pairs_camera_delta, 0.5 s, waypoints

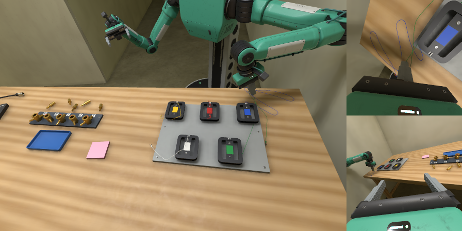R -307 -428 988, 37 76 -54, -90 43 -2, 110. L 348 -105 763, 47 57 67, -86 47 20, 0. Camera 586, -13 -66 -74

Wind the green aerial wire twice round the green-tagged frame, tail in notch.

R: position x=+0 y=-2 z=+1 rotation rx=-0.2 ry=+0.0 rz=+0.0 | L: position x=+15 y=+1 z=-3 rotation rx=+5.4 ry=+0.9 rz=-0.5
